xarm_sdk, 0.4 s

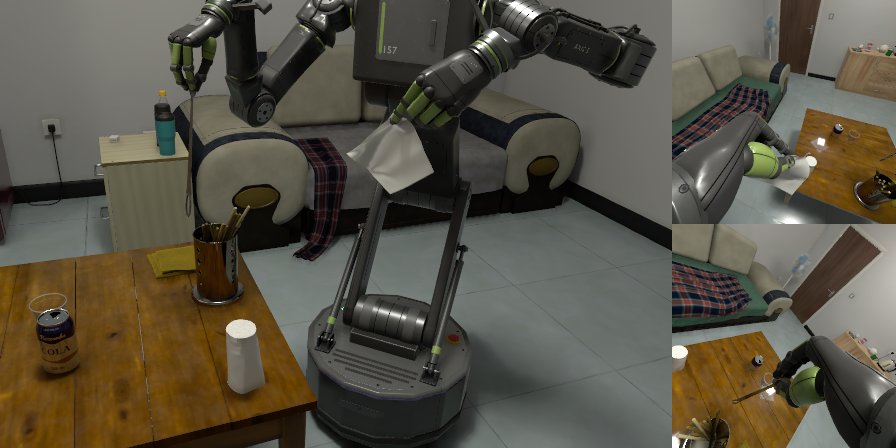R 492 -326 1079, 18 -4 -98, 95 -24 18, 0, tips 15 39 123, 24 52 125, 6 54 125, -10 43 56, -22 42 51. L 603 132 1104, -11 -64 -76, -98 18 -1, 0, tips 16 -39 125, 18 -52 126, 6 -45 63, -10 -43 56, -22 -42 51. Camera 1427 360 1323, -84 -33 -43, -39 92 5
right.set_servo_cartesian([492.1, -325.6, 1079.0, 169.4, -0.1, 76.1])
right.set_gripper_position(0)
right.move_thumb(15.0, 38.6, 123.4)
right.move_index(23.9, 52.0, 125.0)
right.move_middle(6.2, 54.2, 125.0)
right.move_ring(-10.0, 42.9, 56.0)
right.move_little(-22.0, 41.5, 50.6)
left.set_servo_cartesian([603.4, 132.1, 1104.2, -179.3, -40.3, -100.6])
left.set_gripper_position(0)
left.move_thumb(15.5, -39.2, 125.0)
left.move_index(17.6, -51.8, 125.8)
left.move_middle(6.4, -44.7, 62.9)
left.move_ring(-9.9, -43.2, 55.9)
left.move_little(-21.8, -41.6, 51.1)

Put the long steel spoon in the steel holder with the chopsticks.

right.set_servo_cartesian([441.4, -329.1, 1069.2, 171.2, 0.1, 78.9])
right.move_thumb(16.0, 45.5, 121.4)
right.move_index(22.6, 47.5, 123.2)
right.move_middle(5.8, 50.7, 123.1)
right.move_ring(-10.1, 43.2, 56.0)
right.move_little(-21.4, 41.7, 51.4)
left.set_servo_cartesian([603.2, 132.5, 1104.4, -179.3, -40.3, -100.6])
left.set_gripper_position(4)
left.move_thumb(16.0, -51.7, 121.0)
left.move_index(18.5, -40.6, 122.1)
left.move_middle(6.4, -44.7, 62.8)
left.move_ring(-10.0, -43.4, 55.7)
left.move_little(-21.2, -40.9, 51.4)
